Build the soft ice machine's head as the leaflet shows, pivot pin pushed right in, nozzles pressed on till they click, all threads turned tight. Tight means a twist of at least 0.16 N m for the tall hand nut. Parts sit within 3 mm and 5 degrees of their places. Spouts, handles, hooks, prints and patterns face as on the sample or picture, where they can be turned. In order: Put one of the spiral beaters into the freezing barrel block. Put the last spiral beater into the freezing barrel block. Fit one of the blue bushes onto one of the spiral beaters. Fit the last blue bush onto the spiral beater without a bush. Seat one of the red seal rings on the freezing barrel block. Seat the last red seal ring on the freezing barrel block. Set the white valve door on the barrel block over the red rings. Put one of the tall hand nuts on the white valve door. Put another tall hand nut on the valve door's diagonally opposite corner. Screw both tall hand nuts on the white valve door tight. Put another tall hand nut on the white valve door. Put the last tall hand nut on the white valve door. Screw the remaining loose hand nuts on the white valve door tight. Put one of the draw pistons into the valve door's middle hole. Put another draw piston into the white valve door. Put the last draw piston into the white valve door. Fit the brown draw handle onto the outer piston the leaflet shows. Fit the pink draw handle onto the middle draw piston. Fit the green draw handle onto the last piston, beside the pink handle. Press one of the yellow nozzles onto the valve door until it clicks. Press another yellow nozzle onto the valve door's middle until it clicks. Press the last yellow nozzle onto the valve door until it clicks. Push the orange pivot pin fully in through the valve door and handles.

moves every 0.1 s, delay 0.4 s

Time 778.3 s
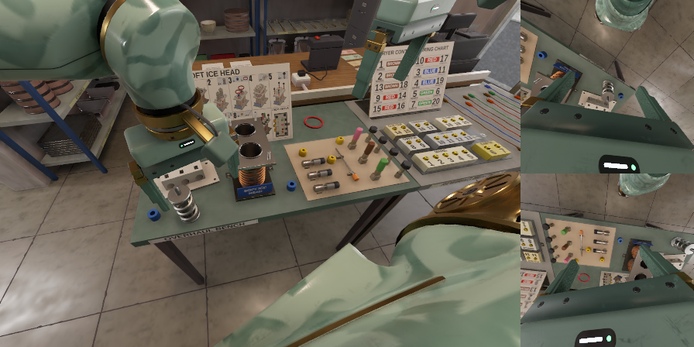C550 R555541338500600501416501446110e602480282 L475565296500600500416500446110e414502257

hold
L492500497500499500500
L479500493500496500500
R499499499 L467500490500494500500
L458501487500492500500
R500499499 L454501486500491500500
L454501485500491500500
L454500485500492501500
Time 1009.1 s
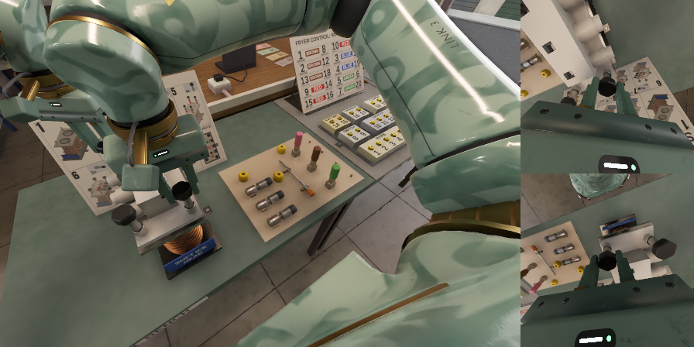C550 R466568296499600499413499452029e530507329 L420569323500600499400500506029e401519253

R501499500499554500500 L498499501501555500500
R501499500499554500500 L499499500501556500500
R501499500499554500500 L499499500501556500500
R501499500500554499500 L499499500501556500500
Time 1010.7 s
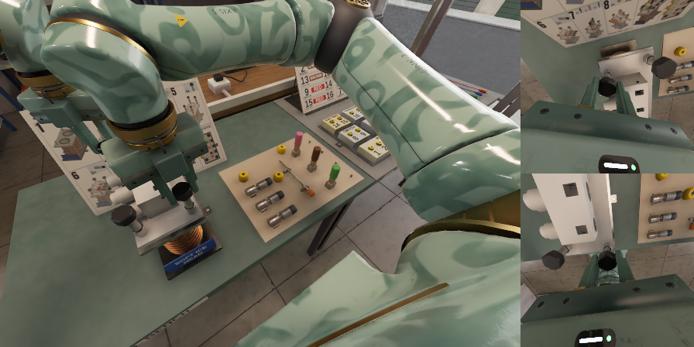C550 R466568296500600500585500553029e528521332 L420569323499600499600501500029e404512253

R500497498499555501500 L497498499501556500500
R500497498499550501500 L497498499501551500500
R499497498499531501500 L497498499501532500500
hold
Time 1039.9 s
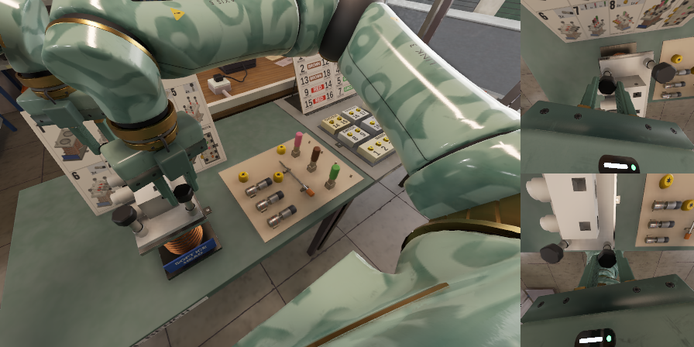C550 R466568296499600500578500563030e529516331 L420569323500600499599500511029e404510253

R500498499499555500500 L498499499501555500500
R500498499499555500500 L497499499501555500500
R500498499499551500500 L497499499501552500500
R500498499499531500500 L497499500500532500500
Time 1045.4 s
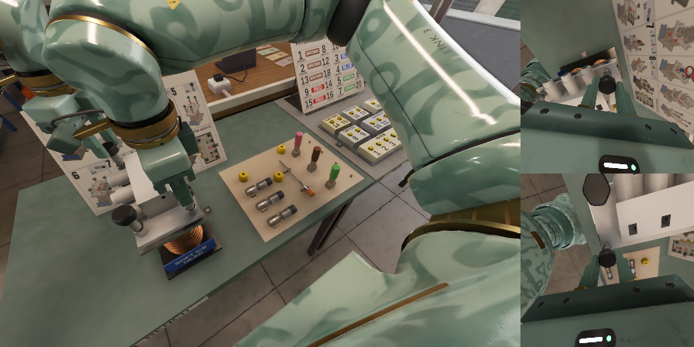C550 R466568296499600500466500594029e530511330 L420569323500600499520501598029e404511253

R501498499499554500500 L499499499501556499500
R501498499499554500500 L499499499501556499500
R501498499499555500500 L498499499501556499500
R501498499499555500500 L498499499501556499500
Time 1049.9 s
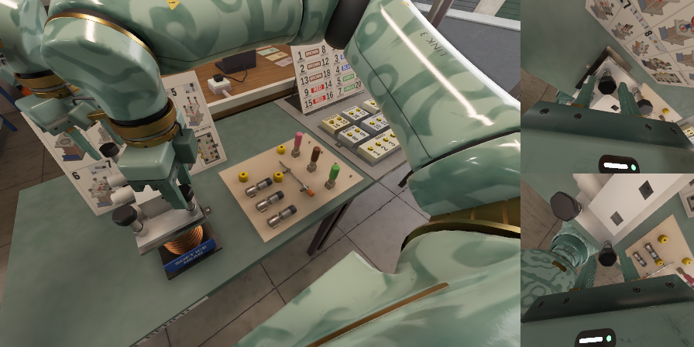C550 R466568296500600499485501599040e530511330 L420569323500600500540500592041e404511253

R500499499500446500500 L500500499500446500500
R500500499500446500500 L500499499500446500500
R500499500500446501500 L500499499500446500500
R501499500500451501480 L500499500500451500479
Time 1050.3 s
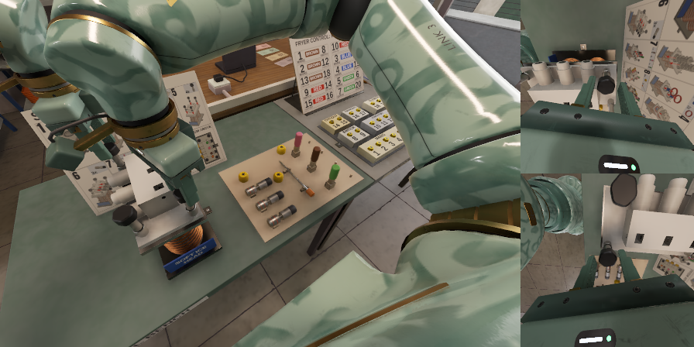C550 R466568296499600499416500555040e531508330 L420569323500600500459500591041e404512253

R501500500500472500500 L500499500500471500500
R501500499500498500500 L498499500500497500500
R501500499500525499500 L498499500500525500500
R501500499500545499500 L498499500501546500500
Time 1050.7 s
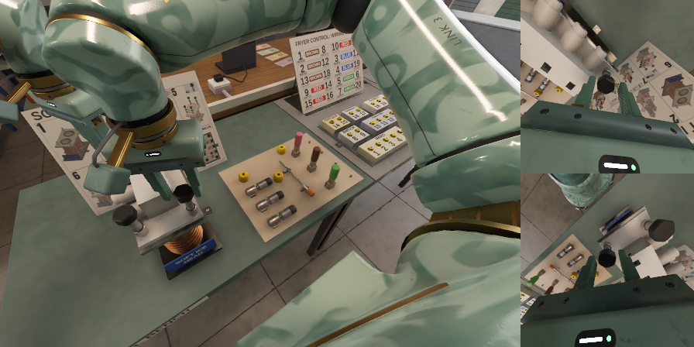C550 R466567296499600499403499474040e531505329 L420569323500600500405500531041e403513253

R501500499500553499500 L498499500501554500500
R501500499500555499500 L498499500501555500500
R501500499500555499500 L498499500501555500500
R501500499500553499500 L498499500501554500500
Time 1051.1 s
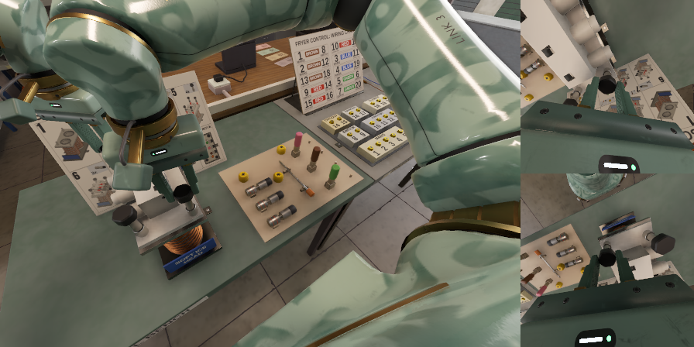C550 R466567296499600499403499476030e531506329 L420569323500600499405500532030e403513253

R500500499500498500500 L500499499500498500500
hold
hold
hold
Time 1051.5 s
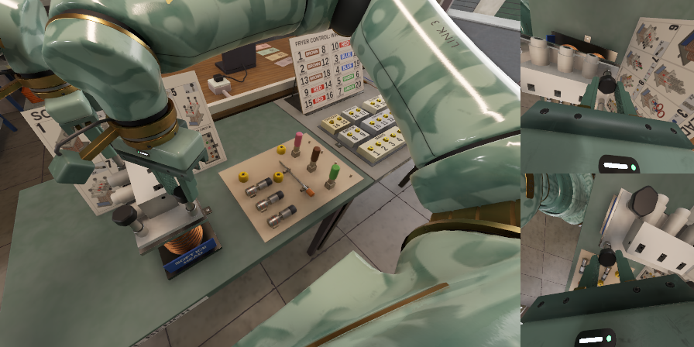C550 R466567296499600500411499545030e531507329 L420569323500600499449501586030e404512253

hold
hold
R500499499500504500500 L500499499500507500500
R500499499500509500500 L500499499500514500500
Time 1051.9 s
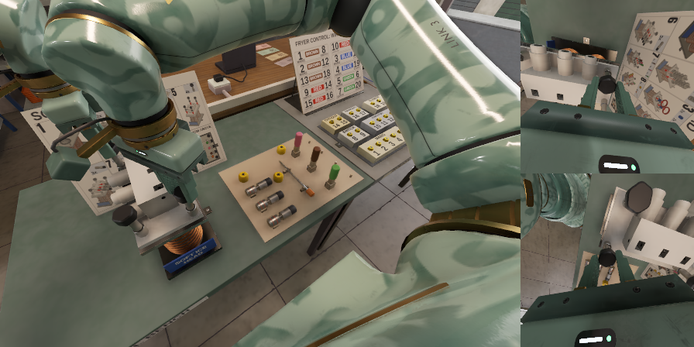C550 R466567296499600500410499544030e530507329 L420569323501600500448501585030e403512252

R500499499500512500500 L500499499500517500500
R500499499500512500500 L500499499500517500500
L500499499500511500500
R500500500500503500500 L500499499500505500500
hold
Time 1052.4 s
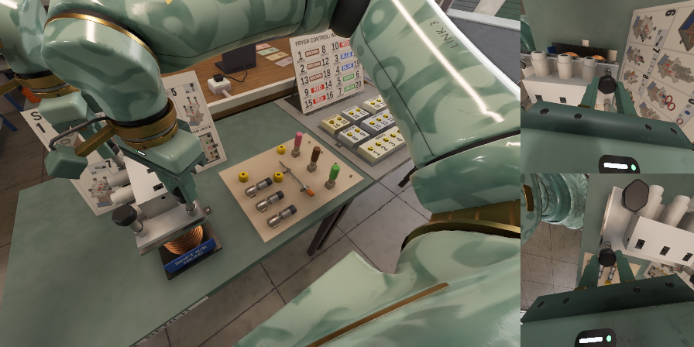C550 R466567296499600500414499550030e530507329 L420569323500600499459501591030e404512252

hold
hold
hold
hold
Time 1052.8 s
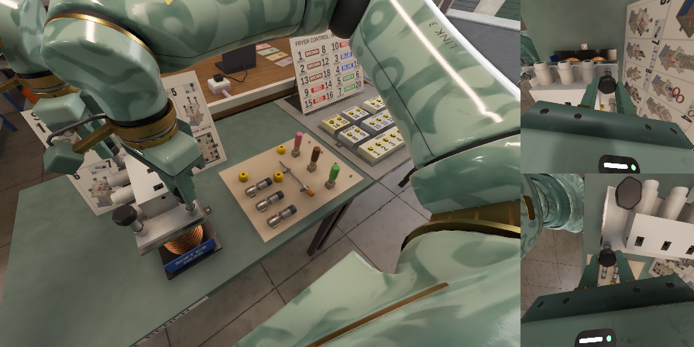C550 R466567296499600499418500557029e530507329 L420569323500600499470501595030e404512253

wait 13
R501500500500501500511 L500499499500500500511
hold
hold
R500499499
R500498499
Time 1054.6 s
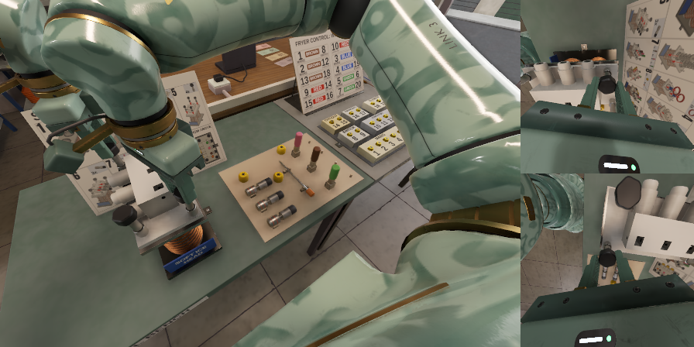C550 R466567296499600499418500558029e530507329 L420569323500600500471501596030e404512253

R500489499 L501490500
R501478500 L500478499
R513479509501502500500 L489477488
R528489520501506500500 L475485476
R533506525500507500500 L468490470
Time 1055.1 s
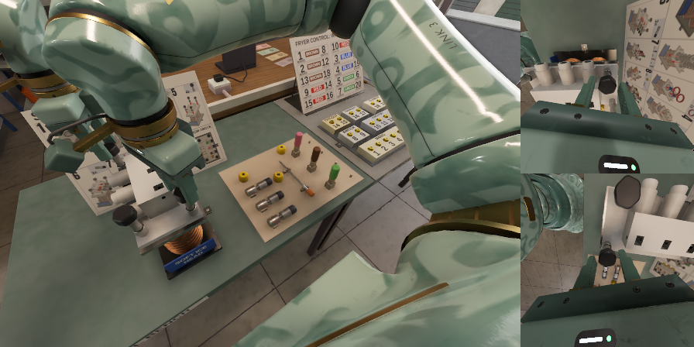C550 R466567296499600499419500558040e531507329 L420569323501600500471501596041e404512252

R532523525500506500500 L466493469
R530533523500505499500 L466496469
R528536521500505499500 L466498468
R527537520500505500500 L466499468
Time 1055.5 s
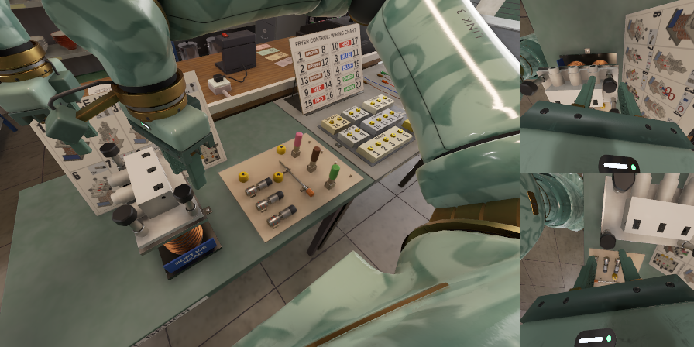C550 R472560301499600500421499562040e539504330 L415561318500600500471500596041e400507247

R526537520500506500500 L466502468
R526537520501506500500 L466505469
R527537520501506500500 L467507470
R527536521500506500500 L473507475
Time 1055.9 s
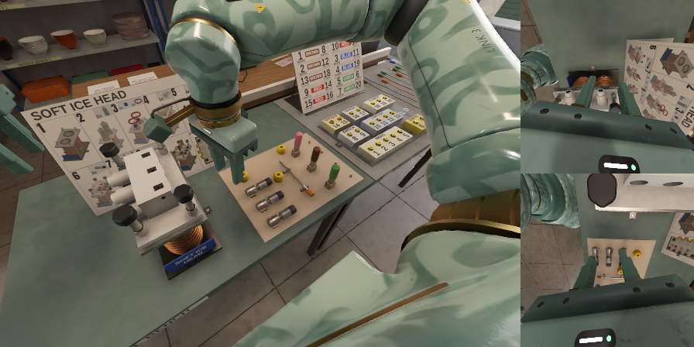C550 R486573312499600500427500568040e554512334 L399559304501600500471500596041e388505232

R526536521500505500500 L482505482
R527537521501505499500 L490503490
R526536520501506499500
R521529516500505500500
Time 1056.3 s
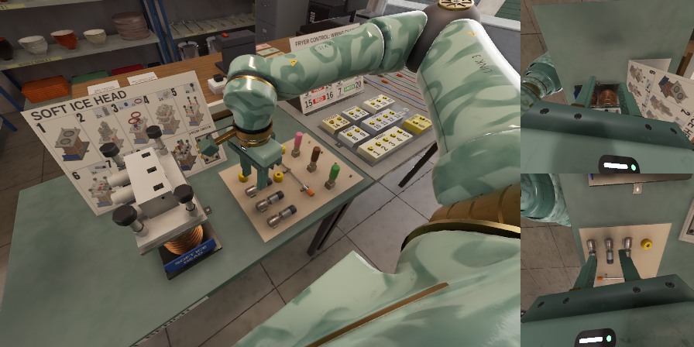C550 R499592322499600500434500575040e571525334 L383562289501600500471501596041e380507216

R515520511500503500500
R508511506
R503503502501501500500
hold
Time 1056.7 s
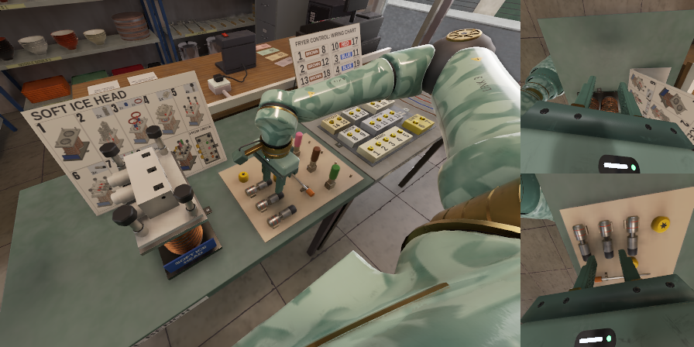C550 R510607330500600500440500580040e578531332 L379563285501600499471501596041e379508213

hold
hold
hold
R500500500
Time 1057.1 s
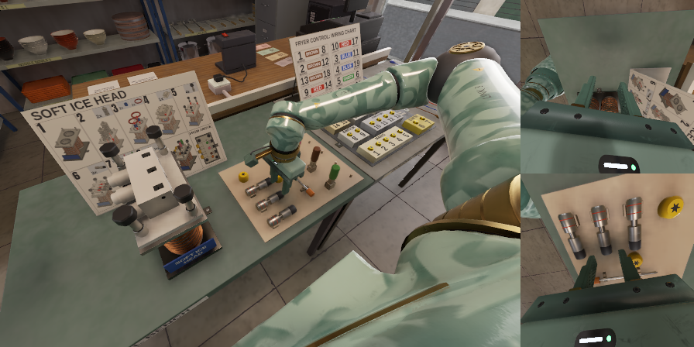C550 R514613333500600500443500582040e582534331 L379563285501600499471501596041e379508213

hold
R500500500
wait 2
R501509498499502500500
R502519498499504501500
R501522499
R501521499500502500500
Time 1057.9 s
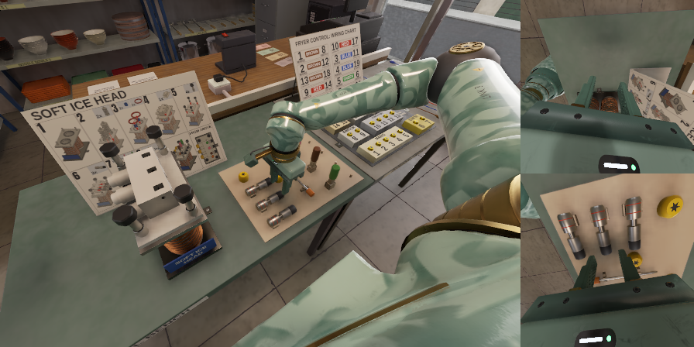C550 R514613334500600501443500582040e582534331 L379563285501600499471501596041e379508213

R501516499500501500500
R500511499
R500505499
hold
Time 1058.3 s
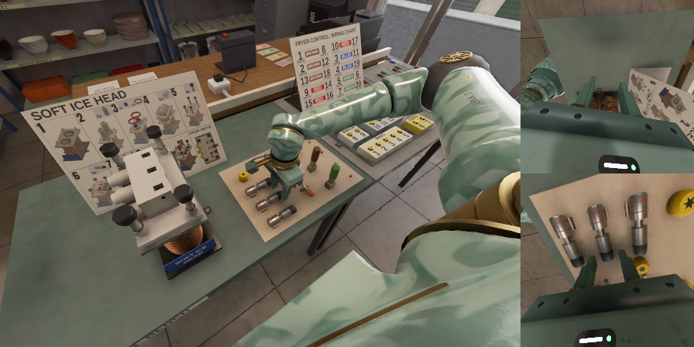C550 R514622333500600500447500585040e580538331 L379563285501600499471501596041e379508213

hold
R500499500500500500460
hold
hold
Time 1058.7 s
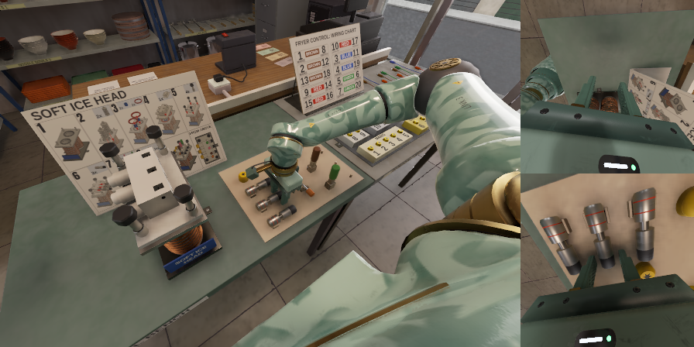C550 R514625333500600499447500585040e580540331 L379563285501600499471501596041e379508213

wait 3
R500488499
R498476499
R486467497e490482504
R471462496e478481508 L500499499
